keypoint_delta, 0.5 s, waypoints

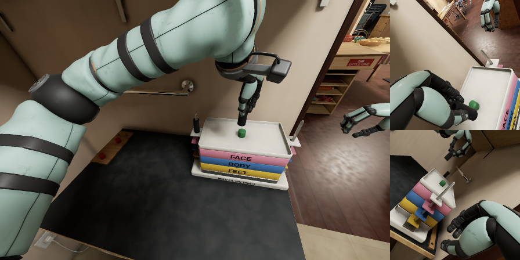R 418 289 300, -32 94 13, -84 -35 42, 14, tips 13 26 105, 18 53 105, 3 53 105. L 105 185 284, -1 100 0, -65 -1 -76, 11, tips 12 -27 104, 18 -49 105, 3 -53 105. Base. Head 14 24. Camera 485, -4 64 77, 100 7 0

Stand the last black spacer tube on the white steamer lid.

R500500500504501498496498502t500500500i500500500m500501499 L587499506508500510495500491t502489497i499507497m500505498 E499501
